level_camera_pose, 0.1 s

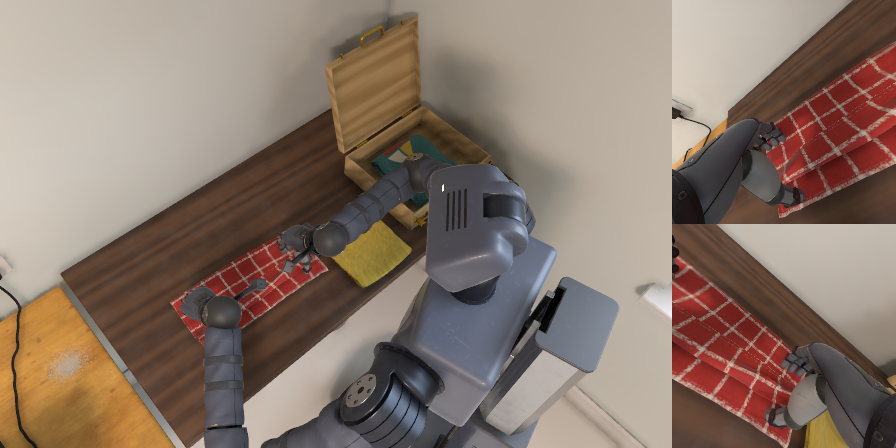R -56 1235 745, 0 100 0, -67 0 75, 66, tips 15 7 125, 21 88 125, 4 87 126, -12 88 122, -28 90 109. L -242 1235 587, 0 100 0, 67 0 -74, 75, tips 15 -2 125, 21 -91 125, 4 -91 125, -12 -91 122, -27 -89 109. Base. Camera 1266, 3 82 57, 100 -4 0
R486809436500600500433500575066t500500500i500500500m500500500r500500500l500500500 L440809397500600500567500426075t500500500i500500500m500500500r500500500l500500500 B500500500

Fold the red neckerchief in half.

R486811436500600500433499574066l500500501 L439810397500600501567501426075l499496499
